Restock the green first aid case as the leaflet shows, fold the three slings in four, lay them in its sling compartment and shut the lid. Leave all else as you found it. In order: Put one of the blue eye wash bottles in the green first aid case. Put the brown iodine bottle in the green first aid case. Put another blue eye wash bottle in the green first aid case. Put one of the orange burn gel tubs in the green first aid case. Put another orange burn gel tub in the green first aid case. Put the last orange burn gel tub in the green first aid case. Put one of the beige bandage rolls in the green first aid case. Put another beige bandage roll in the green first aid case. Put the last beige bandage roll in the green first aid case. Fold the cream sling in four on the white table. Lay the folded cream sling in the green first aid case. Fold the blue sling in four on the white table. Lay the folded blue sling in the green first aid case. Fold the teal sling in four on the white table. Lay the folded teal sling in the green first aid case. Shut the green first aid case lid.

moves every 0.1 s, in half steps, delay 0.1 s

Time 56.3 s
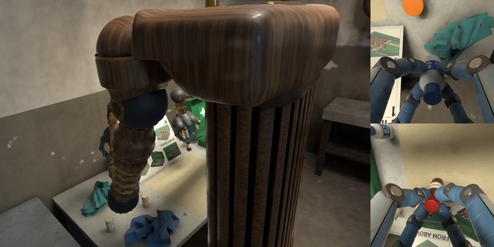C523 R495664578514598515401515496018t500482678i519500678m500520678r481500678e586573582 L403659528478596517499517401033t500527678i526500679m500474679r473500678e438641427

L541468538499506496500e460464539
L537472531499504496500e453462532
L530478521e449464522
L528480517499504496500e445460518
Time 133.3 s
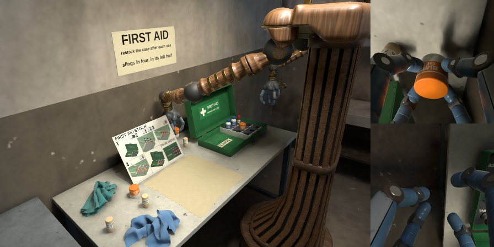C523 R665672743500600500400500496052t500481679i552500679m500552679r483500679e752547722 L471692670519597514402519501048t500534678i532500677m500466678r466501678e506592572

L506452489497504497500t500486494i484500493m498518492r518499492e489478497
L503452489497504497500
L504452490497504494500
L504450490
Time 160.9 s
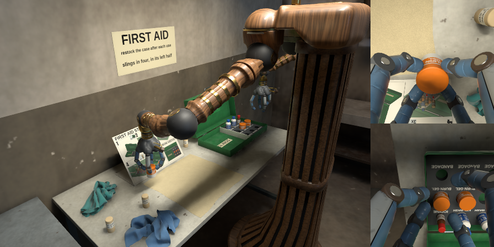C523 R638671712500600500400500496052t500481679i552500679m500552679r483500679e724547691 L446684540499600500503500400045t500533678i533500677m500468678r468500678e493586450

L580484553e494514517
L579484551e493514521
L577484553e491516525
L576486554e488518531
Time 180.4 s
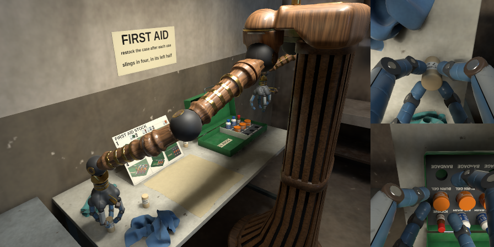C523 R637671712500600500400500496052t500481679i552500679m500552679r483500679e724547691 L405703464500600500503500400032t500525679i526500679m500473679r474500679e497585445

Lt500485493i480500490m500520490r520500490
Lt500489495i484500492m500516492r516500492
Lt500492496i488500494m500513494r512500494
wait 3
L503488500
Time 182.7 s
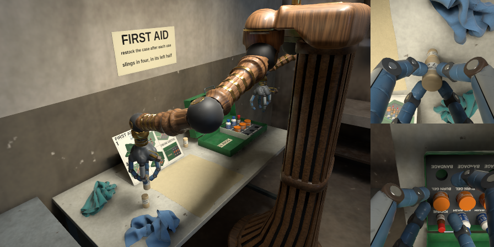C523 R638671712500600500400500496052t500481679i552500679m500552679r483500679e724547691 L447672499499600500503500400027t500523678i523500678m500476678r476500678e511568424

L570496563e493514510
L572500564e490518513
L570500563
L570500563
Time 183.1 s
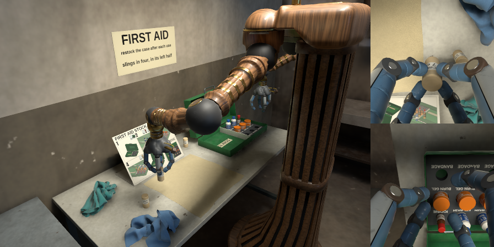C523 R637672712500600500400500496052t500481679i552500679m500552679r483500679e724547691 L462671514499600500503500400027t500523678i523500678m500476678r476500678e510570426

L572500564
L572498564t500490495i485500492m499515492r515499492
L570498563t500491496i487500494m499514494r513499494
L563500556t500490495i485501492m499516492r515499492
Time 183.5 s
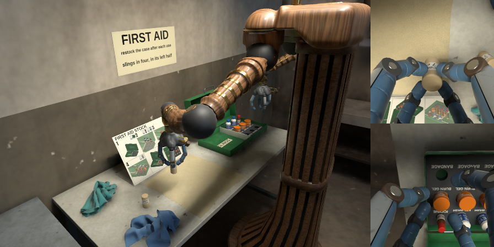C523 R638671712500600500400500496052t500481679i552500679m500552679r483500679e724547691 L477671529500600500503500400027t500523678i523500678m500476678r476500678e507576430

L553500546t500491495i487501493m499514493r513499493
L538500530t500492496i488500494m499513494r513499494
L524500519
L511500509
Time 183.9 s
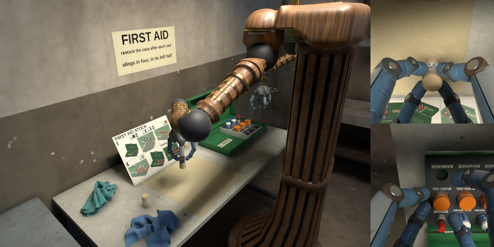C523 R638672712500600500400500496052t500481679i552500679m500552679r483500679e724547691 L487671538500600500503500400028t500523678i523500678m500476678r476500678e503581436

hold
L500498497
hold
hold
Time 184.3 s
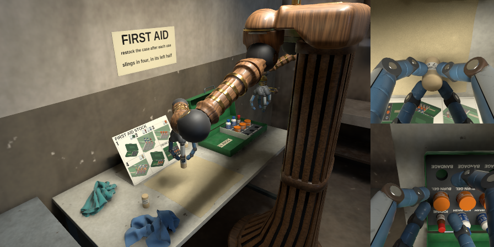C523 R638672712500600500400500496052t500481679i552500679m500552679r483500679e724547691 L488671539500600500503500400028t500523678i523500678m500476678r476500678e503582437

hold
L500500497
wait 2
R493498493t500487500i480500500m500481500r485500500
R483498486t500486500i481500500m500482500r484500500
R468498473
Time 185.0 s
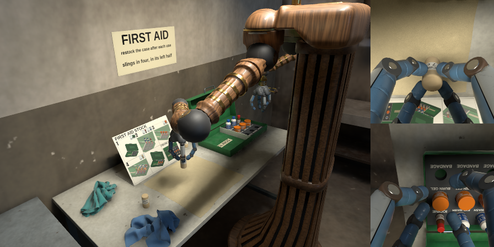C523 R637671712500600500400500496052t500478679i549500679m500549679r481500679e724548691 L488671539500600500503500400028t500523678i523500678m500476678r476500678e503582437

R454500462
R442500453r497500500
R434498450
R430498446
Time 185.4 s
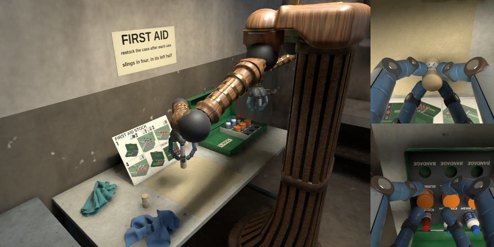C523 R625672703500600500400500496048t500467679i534500679m500534679r467500679e719552696 L488671539500600500503500400028t500523678i523500678m500476678r476500678e503582437

R432498446
R432500446e440536536
R432500446
R432498446
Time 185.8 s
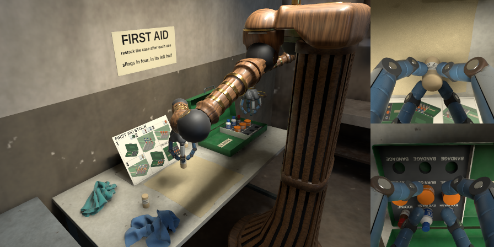C523 R612672692500600500400500496048t500467679i534500679m500534679r466500679e707561703 L488671539500600500503500400028t500523678i523500678m500476678r476500678e503582437

R432498446
R431500447
R432500449
R434500447
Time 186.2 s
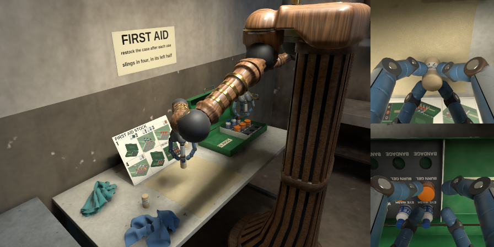C523 R594672679500600500400500496048t500467679i534500679m500534679r466500679e691570709 L488671539500600500503500400028t500523678i523500678m500476678r476500678e503582437

R432500446
R432498446e409536516
R434498447e409536511
R432500449e409536505
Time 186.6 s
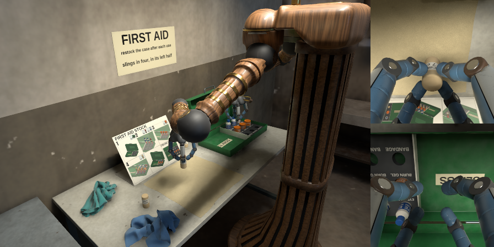C523 R581672669501600500400501496048t500467679i534500679m500534678r466500679e672579713 L488671538500600500503500400028t500523678i523500678m500476678r476500678e503582437

R432500449e408534501
R432500449e407534497
R432502449501502501500e405534492 Li489501495m500514493r513498493
R430506454503502500500e400530487
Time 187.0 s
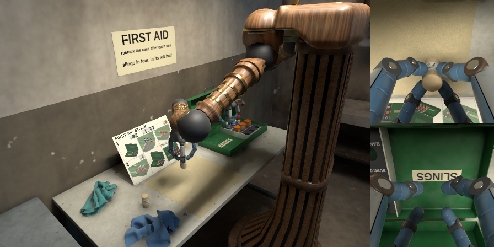C523 R564672656501600500400501496048t500467679i534500679m500534678r466500679e652587713 L488671538500600500503500400028t500523678i523500678m500476678r476500678e503582437

R427512460504502499500e395524482
R427514463506502497500e394524475
R425516464507502496500e396522471
R425516464507502496500e397518467
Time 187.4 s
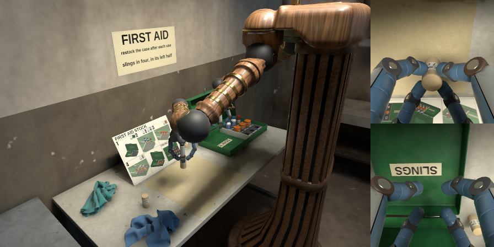C523 R547675647504600504400504498048t500467679i534500679m500534679r466500679e629593709 L488671538500600500503500400028t500523678i524500678m501476678r476500678e503582437

R425516464507502499500e401514463
R425516464507502499500e404510460 Li488499494m498514493r512499494
R427516466507502499500e408508456
R427516466509502497500e410506451
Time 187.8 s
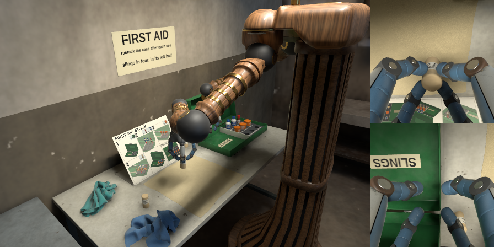C523 R530679638508599509400508500048t500467679i534500679m500534678r466500679e606596700 L488671538500600500503500400028t500523678i524500678m501476678r476500678e503582437

R425516467506504497500e411502447
R424516474506504497500
R424514488507502499500
R429514514
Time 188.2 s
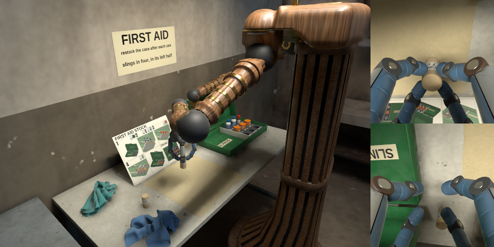C523 R512683632512598514401512504048t500467679i534500679m500534679r466500679e587597688 L488671538500600500503500400028t500523678i524500678m500476678r476500678e503582437

R436514543
R442512560e476482490
R443510565e475480491 L504498501
R449508559e473486487
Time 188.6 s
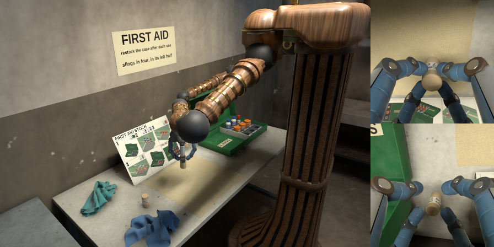C523 R498686640512598515401512504048t500467679i534500679m500534679r466500679e578595682 L488671538500600500503500400028t500523678i524500678m500476678r476500678e503582437

R459508549
R471504537
R484502521
R494500511
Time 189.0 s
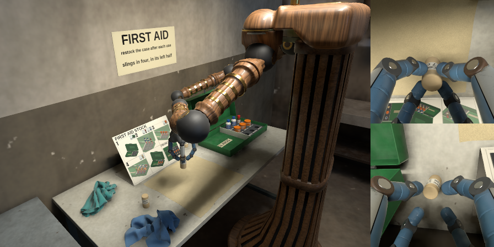C523 R489688649512598515401512504048t500467679i534500679m500534679r466500679e573592679 L488672538500600500503500400028t500523678i524500678m500476678r476500678e503582437

hold
hold
hold
hold
hold
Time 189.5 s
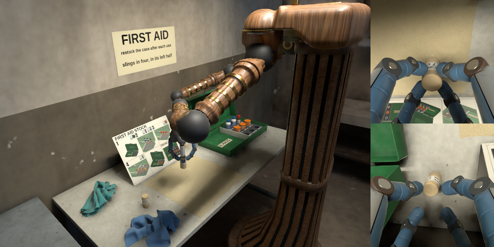C523 R488688650511598515401511504048t500467679i534500679m500534679r466500679e573592679 L488671538500600500503500400028t500523678i524500678m500476678r476500678e503582437

R504498501
R506498503
hold
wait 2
R504502501
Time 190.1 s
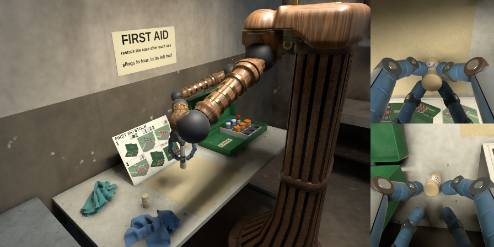C523 R488688651511598515401511504048t500467679i534500679m500534679r466500679e574592680 L488671538500600500503500400028t500523678i524500678m500476678r476500678e503582437

R504508501
R504520504
R506528506
R507536507
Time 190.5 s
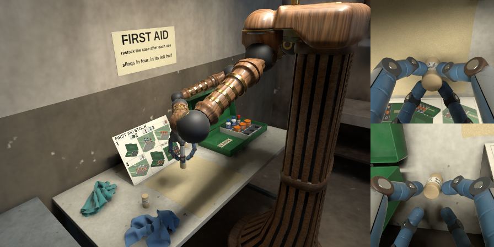C523 R489692651511598515401511504048t500467679i534500679m500534679r466500679e574594679 L488671538500600500503500400028t500523678i524500678m500476678r476500678e503582437

R507540507e494512486
R507536507
R504530507
R504522504
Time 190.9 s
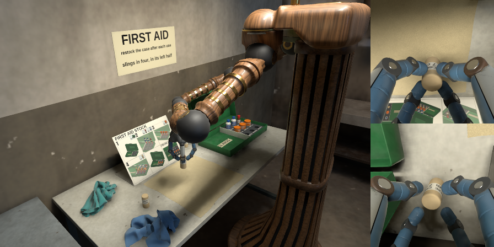C523 R489700653512598515401511504048t500467679i534500679m500534679r466500679e574596677 L488671538500600500503500400028t500523678i524500678m500476678r476500678e503582437

R504512501
R504504501
hold
hold
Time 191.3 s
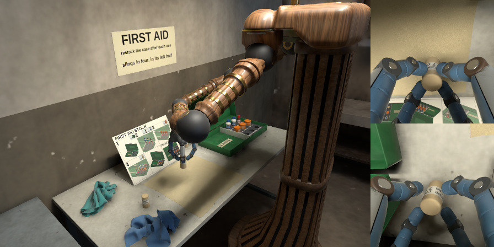C523 R489703653511598515401511504048t500467679i534500679m500534679r466500679e574598676 L488671538500600500503500400028t500523678i524500678m500476678r476500678e503582437

hold
Rt500506500i494500500m500495500r505500500
Rt500511500i489500500m500490500r511500500
Rt500506500m500489500r511500500
Rt500506500i494500500m500495500r505500500
Rt500501499i498500499
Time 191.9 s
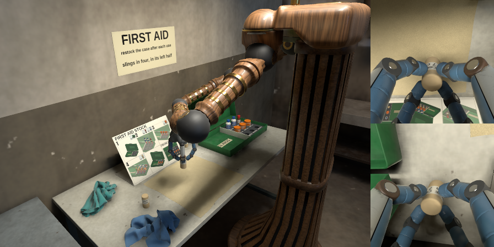C523 R489703653511598515401511504032t500475679i526500679m500527679r474500679e575598676 L488671538500600500503500400028t500523678i524500678m500476678r476500678e503582437

Rt500507497i491500496m500493496r509500496
Rt500511494i484500491m500485491r516500491 Li487499493r512500494
Rt500513493i480500489m500481489r520500489
Rt500513493i480500489m500481490
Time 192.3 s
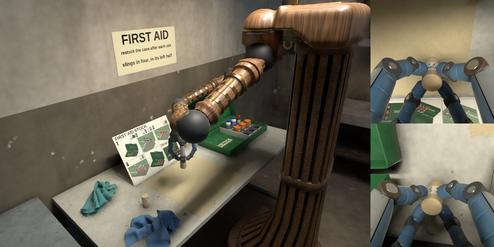C523 R489703653511598515401511504029t500477679i524500679m500525678r476500679e575598676 L488671538500600500503500400028t500523678i524500678m500476678r476500678e503582437

Rr519501490
Ri480500489
Rm500481490
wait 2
R501488499
R501478496
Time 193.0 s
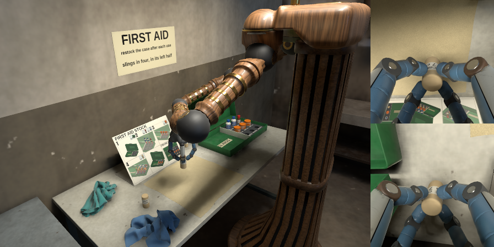C523 R489703653511598515401511504028t500478678i523500678m500525678r476500678e575598676 L488671538500600500503500400028t500523678i523499678m500476678r476500678e503582437

R501460493
R503446486 Li488500494m499515492r512498494
R519444470e497480514
R537454455e507488516
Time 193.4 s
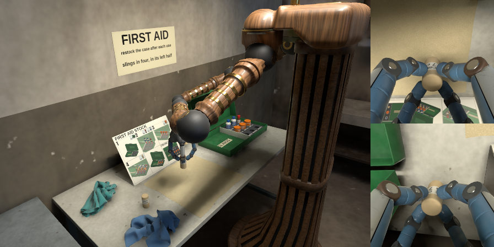C523 R489695651511598515401510504028t500478678i523500678m500525678r476500678e575596678 L488671538500600500503500400028t500523678i523500678m500476678r476500678e503582437

R551468447e514500514
R560478441
R561482440
R561484440
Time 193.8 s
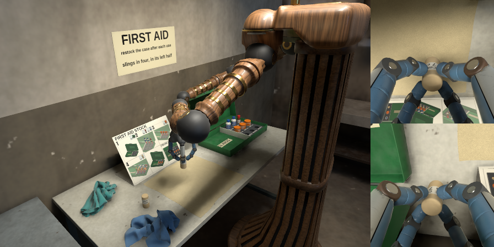C523 R499687640510598515401510504027t500478678i523500678m500525678r476500678e579595683 L488672538500600500503500400027t500523678i523500678m500476678r476500678e503582437

R565484450e514508506
R571482461e521506513
R576484489e537506526
R581488513
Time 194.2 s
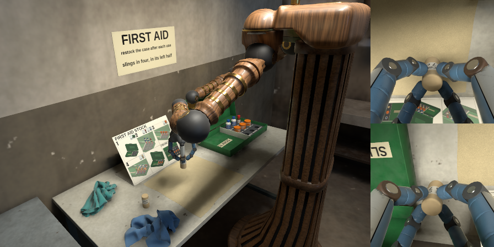C523 R511684630510598515401510504027t500478678i523500678m500525678r476500678e584597686 L488671538500600500503500400027t500523678i523500678m500476678r476500678e503582437

R580486530
R582488534r519502490
R582490534e562492537
R580488533
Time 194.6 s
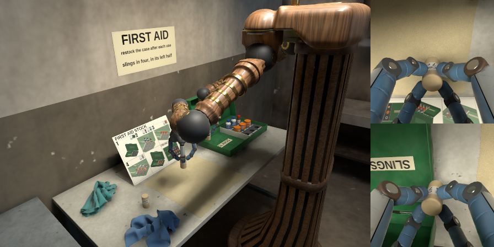C523 R531680634510598515401510504027t500478678i523500678m500525678r476500678e599598695 L488671538500600500503500400027t500523678i523500678m500476678r476500678e503582437

R579488534
R579488534
R579488534
R579488534e569478530
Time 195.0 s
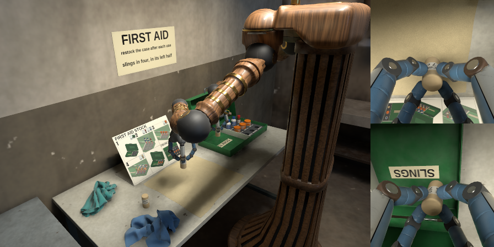C523 R548678642510598515401510503027t500478678i523500678m500525678r476500678e615596704 L488672538500600500503500400027t500523678i523500678m500476678r476500678e503582437

R580488536e571474529
R579488534e573476526
R579490534e576474523
R578492539
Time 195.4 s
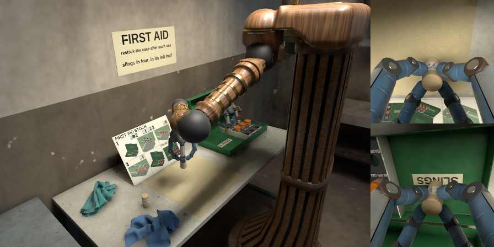C523 R565675650510598515401510504027t500478678i523500678m500525678r476500678e632591710 L488672538500600500503500400027t500523678i523500678m500476678r476500678e503582437

R573496546
R570500551
R568502554
R566502556
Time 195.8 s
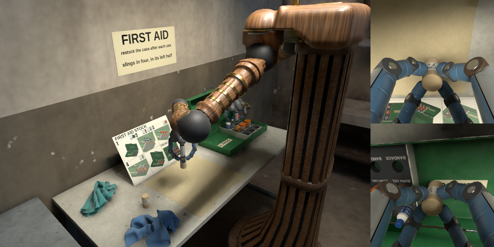C523 R581675660511598515401510504027t500478678i523500678m500525678r476500678e652584715 L488671538500600500503500400027t500523678i523500678m500476678r476500678e503582437

R566502556e578454502
R566502553i480501489m500481491r519502490e575452499
R566502553e578454493
R566502556e576454489
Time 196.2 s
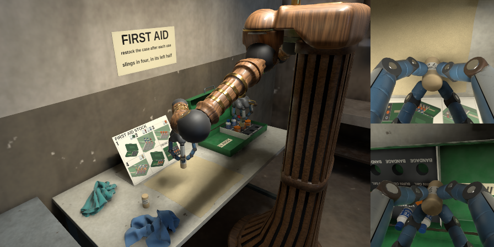C523 R595675672511598515401511504027t500478678i523500678m500525678r476500678e671574715 L488671538500600500503500400027t500523678i523500678m500476678r476500678e503582437

R568504554e574452486
R566502553
R559502548501500499500 Li489500494m500514492
R551502540
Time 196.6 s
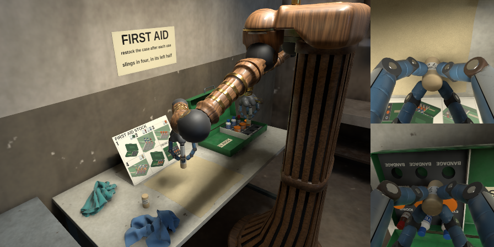C523 R610676685511598515401511504027t500478678i523501678m500525678r476500678e689563712 L488671538500600500503500400027t500523678i523500678m500476678r476500678e503582437

R535500527
R521498516
R510498507
hold
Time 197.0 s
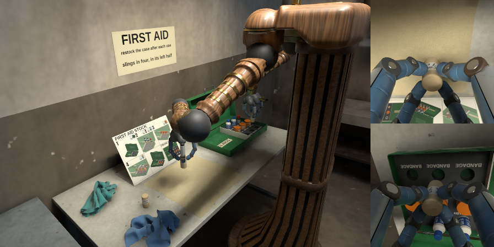C523 R617677691511598515401511504027t500478678i523501678m500525678r476500678e697558710 L488671538500600500503500400027t500523678i523500678m500476677r476500678e503582437

hold
hold
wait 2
R500500497
hold
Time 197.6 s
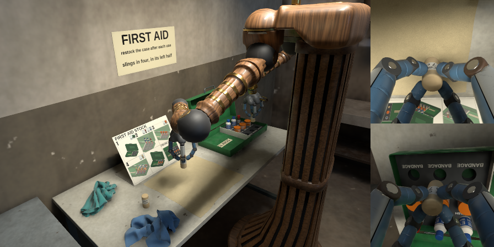C523 R618677692512598515401511504027t500478678i523501678m500525678r476500678e697558710 L488671538500600500503500400027t500523678i523500678m500476677r476500678e503582437

hold
hold
R504500501499500501500
R510504507
R518508519499500501500i479501488m500480489r519503490
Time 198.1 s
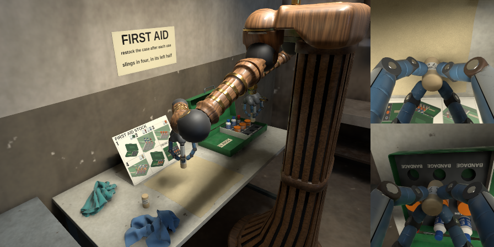C523 R618677692511598515401511504027t500478678i523501678m500525678r476500678e697558709 L488671538500600500503500400027t500523678i523500678m500476677r476500678e503582437

R525512526497500500500
R531516531496500501500
R534518537
R535518538496500501500
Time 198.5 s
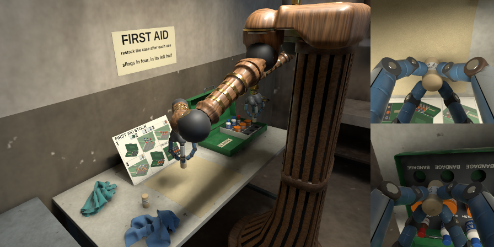C523 R623680698511599513401511503027t500478678i523501678m500525678r476501678e702556707 L488671538500600500503500400027t500523678i523500678m500476677r476500678e503582437

R534520537496500501500 Lm499514494
R528526534497500503500
R524534527
R515538516499500501500e493516501
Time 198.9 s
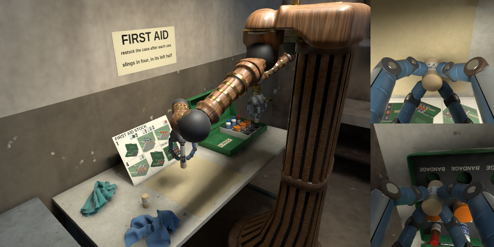C523 R629684705510599510401510503027t500478678i523501678m500525678r476501678e706554705 L488671538500600500503500400028t500523678i523500678m500476678r476500678e503582437

R507536504e490518504
R500526500e490524501
R501514499501500499500
R503506497
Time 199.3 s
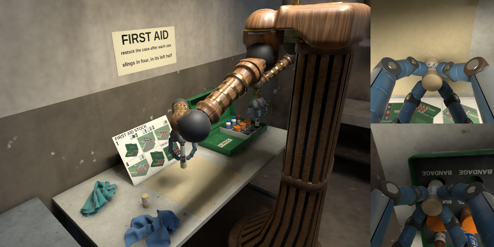C523 R631693709509599509400509503027t500478678i523501678m500525678r476501678e706558704 L488671539500600500503500400028t500523678i524500678m500476678r476500678e503582437

hold
hold
hold
R500500497
R499504496
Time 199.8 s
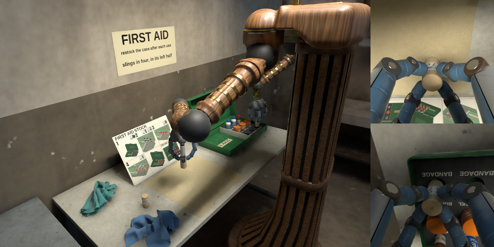C523 R631694709510599509401510503027t500478678i523501678m500525678r476501678e705559704 L488671539500600500503500400028t500523678i524500678m500476678r476500678e503582437

R499508496
R500508497
R500510497
R501510499
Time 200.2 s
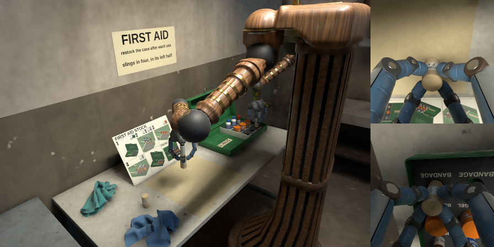C523 R631696708510599509401510503027t500478678i523501678m500525678r476501678e705560705 L488671539500600500503500400028t500523678i524500678m500476678r476500678e503582437

R501508499
R501508499i480502488
R501510499
R501510499
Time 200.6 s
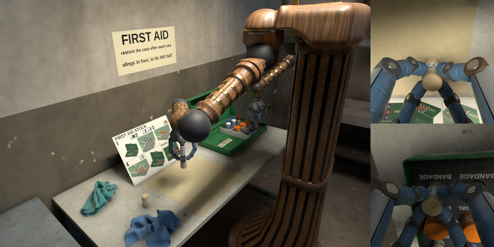C523 R631698708510599509401510503027t500478678i523501678m500525678r476501678e705562704 L488671539500600500503500400028t500523678i524500678m500476678r476500678e503582437

R500508497
R500508497
R501510499
R501510499 Li489499495m498514493
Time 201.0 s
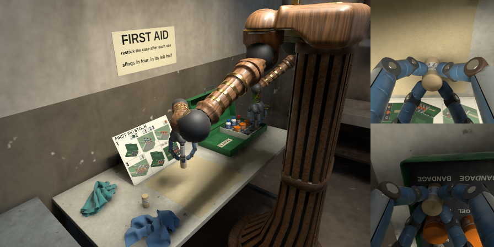C523 R631701708510599509401510503027t500478678i523501678m500525678r476501678e704564704 L488671539500600500503500400028t500523678i524500678m500476678r476500678e503582437

R501506499
R501498499
hold
hold
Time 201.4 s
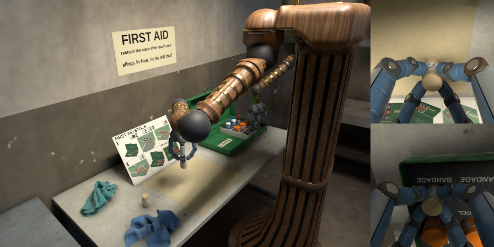C523 R631702708510599509401510503027t500478678i523501678m500525678r476501678e704565704 L488671538500600500503500400028t500523678i524500678m500476678r476500678e503582437

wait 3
Rt500510495i482501490m500482490r517503491
Rt500504498i492501496m500492496r508501496
Rt500499500i501500500m500500501r500500501
Rt500499500m500501500r499500500
Rt500498500i501500500m500501500r498500500
Ri501500499m500502499r498500499
Rt500496499i503500499m500503499r497500499
Rt500493500i507500500m500507500r494500500
Rt500493501i507499501m500506501
